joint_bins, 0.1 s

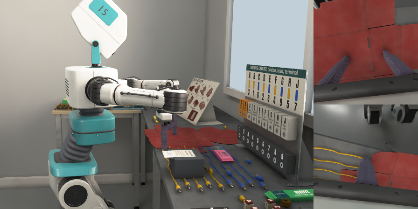R joints 87 49 -90 129 -94 92 -91, 339 -183 12, 0 -5 -100, 17 98 -4, 0. L joints 81 24 -80 86 -99 95 -129, 501 100 15, 1 0 -100, 17 99 0, 107. Torso joints 314. Base. Camera -186 -1462 444, 35 92 -16, 94 -35 1

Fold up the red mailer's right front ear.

128 126 128 128 128 128 130 0 128 128 128 128 128 128 128 213 128 128 128 128
